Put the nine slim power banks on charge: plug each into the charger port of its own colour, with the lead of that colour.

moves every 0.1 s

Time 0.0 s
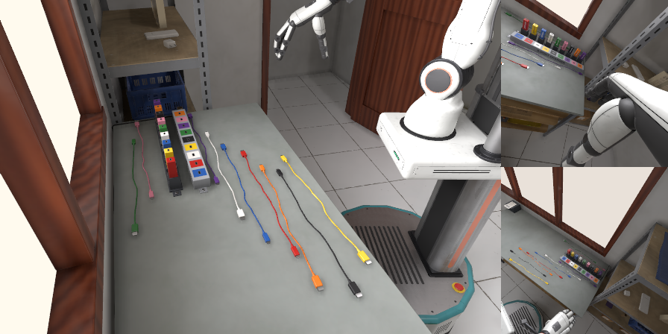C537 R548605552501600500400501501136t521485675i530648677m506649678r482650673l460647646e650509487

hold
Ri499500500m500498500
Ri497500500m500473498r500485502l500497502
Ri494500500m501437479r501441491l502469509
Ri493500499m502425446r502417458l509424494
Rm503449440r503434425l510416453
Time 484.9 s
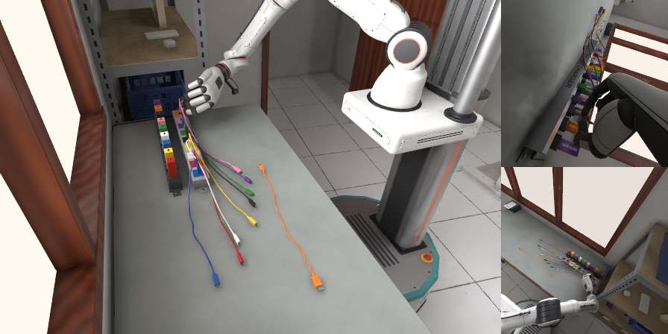C537 R438644525409537480521500402001t525550655i528580658m509564589r486561579l468559572e549539539

R499502500499498500500
hold
hold
hold
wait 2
R501498498499500500500
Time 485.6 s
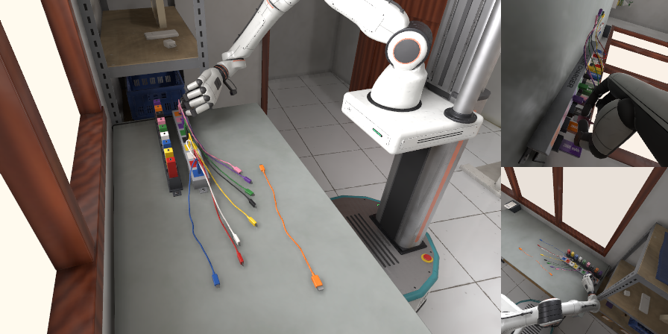C537 R438645525410537478523498403001t525550655i528580658m509564589r486561579l468559572e548541540

hold
hold
hold
R502497499501500501500
R504495498502501501500
R507492498503502501500
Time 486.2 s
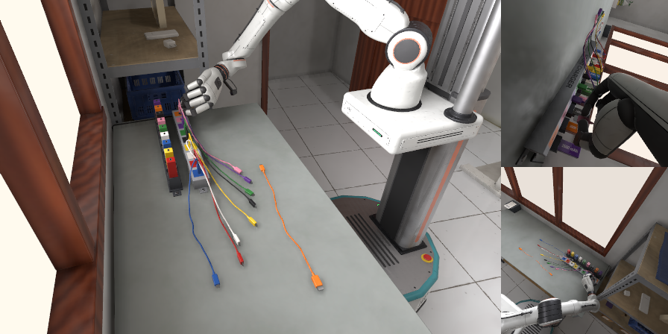C537 R438644525410537478523499403001t525550655i528580658m509564589r486561579l468559572e549539539

R509490497505503502500
R511486496506503503500
R514482494507503503500
R517478492509503504500
R520475490510502505500
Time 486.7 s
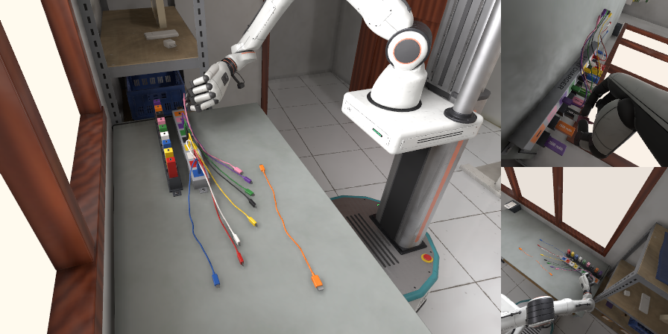C537 R444636523406533488517512402001t525550655i528580658m509564589r486561579l468559572e556525534

R522470488512501506500
R523466487513500507500
R525463485513498508500
R525462483513496508500
R525461482513495508500
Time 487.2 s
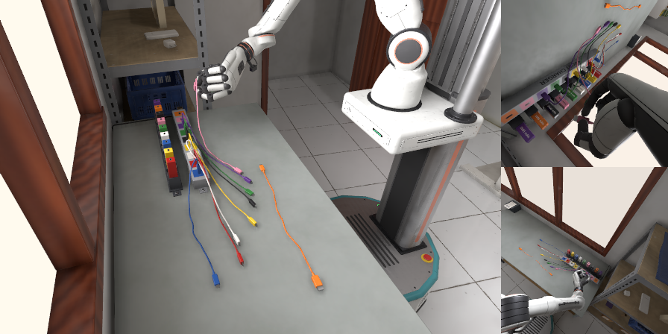C537 R456617516403522493515537408001t525550655i528580658m509564589r486561579l468559572e574506523

R524461482512494507500
R524462480511493506500
R523463479510492505500
R522464479509493505500
R521466478507494504500
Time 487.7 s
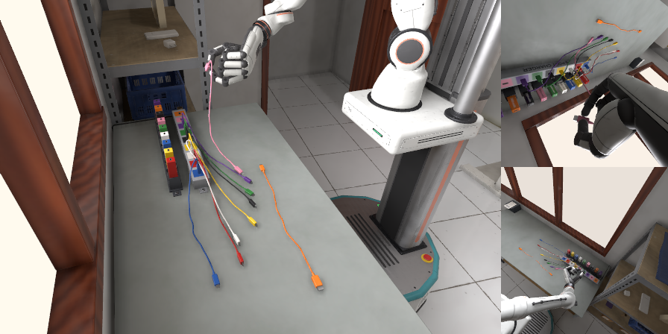C537 R469597504402512485520557420001t525550655i528580658m509564589r486561579l468559572e597495512

R521468476506495504500
R520470477505495503500
R520472476503496502500
R520473476502497502500
R519476475502498502500
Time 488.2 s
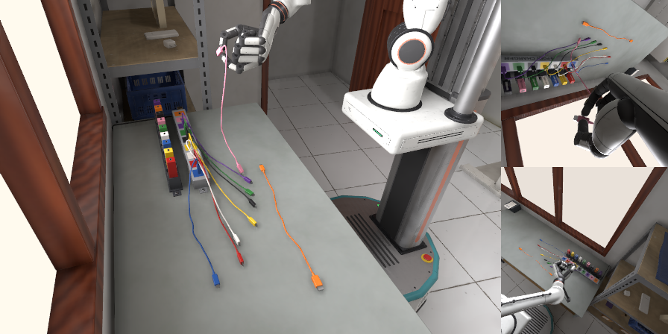C537 R480581491403509479522565427001t525550655i528580658m509564589r486561579l468559572e619492504

R518478476501498501500
R517481477500498501500
R516483478500498501500
R516485478
R515486479501499501500
